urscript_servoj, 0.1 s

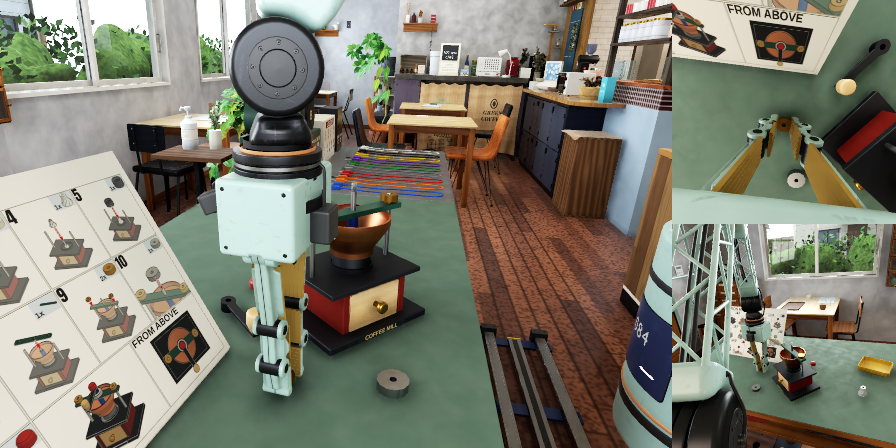R joints -21 40 120 0 20 27, 642 232 34, -1 0 -100, -11 -99 0, 25. Torso joints 145. Camera 503 674 380, 17 -93 -34, -98 -19 2
servoj([-0.3614, 0.7026, 2.0915, 0.0006, 0.3548, 0.4724])
rq_move(219)
set_torso([0.145])

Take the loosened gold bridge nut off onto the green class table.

servoj([-0.3606, 0.7114, 2.0950, 0.0052, 0.3379, 0.4691])
rq_move(255)
